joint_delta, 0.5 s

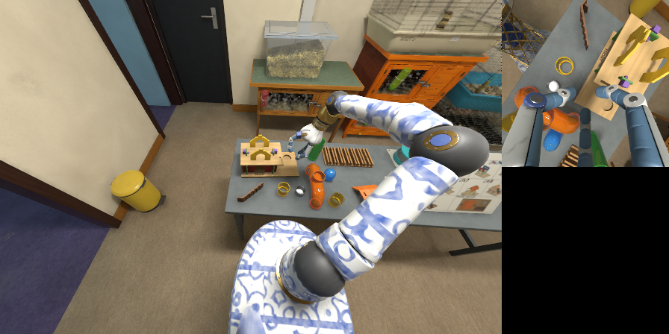R joints 54 47 64 94 -22 69 7, 505 -13 216, -13 35 -93, 99 11 -10, 36, tips 0 -25 147, 23 13 147, -23 14 147. Torso joints 530. Base. Camera 12 156 784, 58 4 -81, 7 -100 0

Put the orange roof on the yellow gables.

R563507447432424624380501t500500499i500500500m500500499 B500500500
